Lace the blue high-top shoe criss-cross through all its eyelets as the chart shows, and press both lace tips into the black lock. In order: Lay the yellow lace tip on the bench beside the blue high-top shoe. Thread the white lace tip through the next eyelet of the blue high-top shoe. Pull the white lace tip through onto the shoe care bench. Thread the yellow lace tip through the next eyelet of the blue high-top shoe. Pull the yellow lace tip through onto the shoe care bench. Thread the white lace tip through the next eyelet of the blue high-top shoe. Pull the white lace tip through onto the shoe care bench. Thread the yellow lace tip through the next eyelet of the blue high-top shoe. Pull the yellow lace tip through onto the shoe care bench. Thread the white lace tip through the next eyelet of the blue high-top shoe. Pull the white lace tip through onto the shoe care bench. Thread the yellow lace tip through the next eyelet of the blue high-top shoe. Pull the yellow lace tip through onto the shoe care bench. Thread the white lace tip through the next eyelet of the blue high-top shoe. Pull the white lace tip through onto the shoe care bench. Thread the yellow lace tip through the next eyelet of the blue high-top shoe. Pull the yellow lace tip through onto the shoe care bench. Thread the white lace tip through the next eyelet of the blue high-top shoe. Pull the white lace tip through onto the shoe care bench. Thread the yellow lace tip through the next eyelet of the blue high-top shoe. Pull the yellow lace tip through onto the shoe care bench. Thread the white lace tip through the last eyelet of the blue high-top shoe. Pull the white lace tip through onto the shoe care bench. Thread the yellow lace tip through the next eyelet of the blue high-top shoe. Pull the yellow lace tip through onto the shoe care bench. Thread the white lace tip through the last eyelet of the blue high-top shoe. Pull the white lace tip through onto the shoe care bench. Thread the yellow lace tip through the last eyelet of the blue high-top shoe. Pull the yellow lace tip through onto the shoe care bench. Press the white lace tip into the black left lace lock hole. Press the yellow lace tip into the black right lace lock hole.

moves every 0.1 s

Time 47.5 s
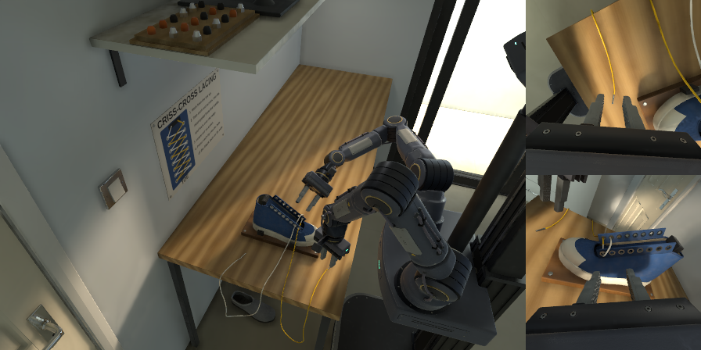C540 R541739478442541429423444531042e643701555 L558748422500600500435500576030e568624380

L500500499
hold
hold
hold
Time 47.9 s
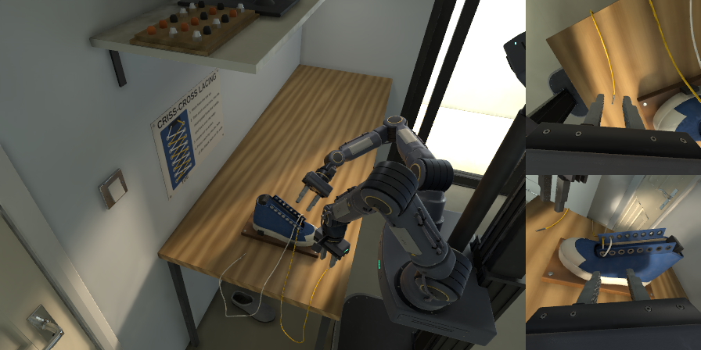C540 R541738478442541429423444531042e643701555 L557748422500600500435500576030e568624380

hold
hold
L502503500500500500494
L503509501e493506506
L504517503500501500500
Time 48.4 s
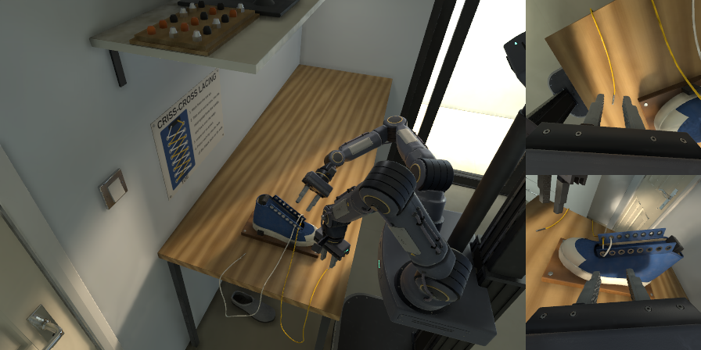C540 R541738478442541429423444531042e643701555 L558749422500600499435501576024e567625381

L505524505501502500494
L506526505
L505524504500501501500
L504519503
